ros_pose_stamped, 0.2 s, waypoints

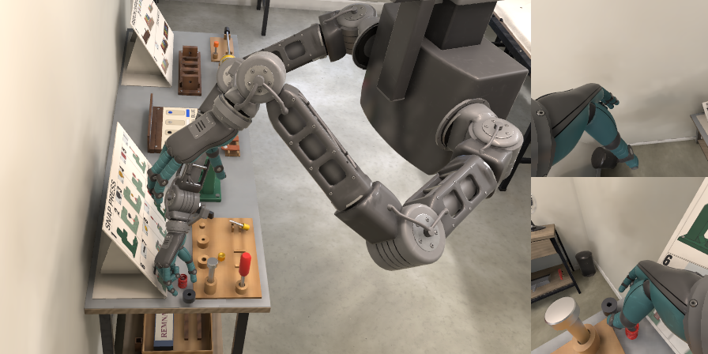R 543 -71 54, -23 54 -81, 92 39 0, 32, tips 15 14 125, 15 79 125, 6 43 74, -10 40 66. L 634 159 642, 0 0 -100, -100 0 0, 96, tips 15 12 123, 21 -106 124, 4 -106 125, -13 -107 122. Base. Camera 911 862 1319, -39 -65 -65, -90 42 12
right_pose: {position: {x: 0.5427, y: -0.0707, z: 0.0538}, orientation: {x: -0.524, y: -0.794, z: -0.171, w: 0.256}}
right_gripper: {position: 0.0320}
right_thumb: {thumb_x: 0.0153, thumb_y: 0.0142, thumb_z: 0.1246}
right_index: {index_x: 0.0148, index_y: 0.0792, index_z: 0.1254}
right_middle: {middle_x: 0.0062, middle_y: 0.0433, middle_z: 0.0740}
right_ring: {ring_x: -0.0101, ring_y: 0.0403, ring_z: 0.0661}
left_pose: {position: {x: 0.6335, y: 0.1593, z: 0.6421}, orientation: {x: 0.707, y: -0.707, z: 0.000, w: 0.000}}
left_gripper: {position: 0.0960}
left_thumb: {thumb_x: 0.0150, thumb_y: 0.0120, thumb_z: 0.1231}
left_index: {index_x: 0.0211, index_y: -0.1056, index_z: 0.1242}
left_middle: {middle_x: 0.0040, middle_y: -0.1062, middle_z: 0.1253}
left_ring: {ring_x: -0.0126, ring_y: -0.1069, ring_z: 0.1215}
base: {forward: 0.0000, left: 0.0000, turn_left: 0.000}

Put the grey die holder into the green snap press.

right_pose: {position: {x: 0.5361, y: -0.0566, z: 0.0338}, orientation: {x: -0.529, y: -0.791, z: -0.169, w: 0.257}}
right_gripper: {position: 0.0319}
right_thumb: {thumb_x: 0.0153, thumb_y: 0.0176, thumb_z: 0.1246}
right_index: {index_x: 0.0148, index_y: 0.0763, index_z: 0.1254}
right_middle: {middle_x: 0.0061, middle_y: 0.0428, middle_z: 0.0742}
right_ring: {ring_x: -0.0093, ring_y: 0.0403, ring_z: 0.0662}
left_pose: {position: {x: 0.6330, y: 0.1597, z: 0.6423}, orientation: {x: 0.707, y: -0.707, z: 0.000, w: 0.000}}
base: {forward: -0.0006, left: 0.0003, turn_left: 0.000}
